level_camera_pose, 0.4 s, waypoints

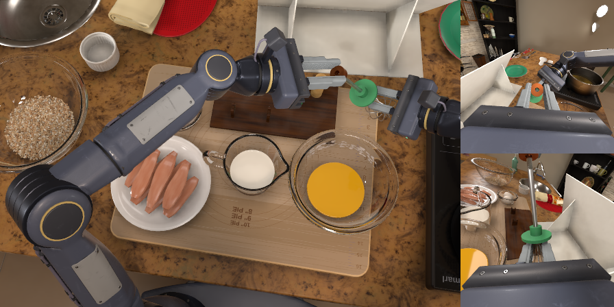R 257 831 416, -75 43 50, 36 -37 86, 17. L 168 705 398, 94 29 18, 19 -2 -98, 24. Base. Camera 1914, -2 94 33, 100 2 0
R564708354425543550536463586017 L542676349594529518519498402024 B500500500

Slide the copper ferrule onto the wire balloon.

R564708354425543550537464586000 L543677350594528518519499402000
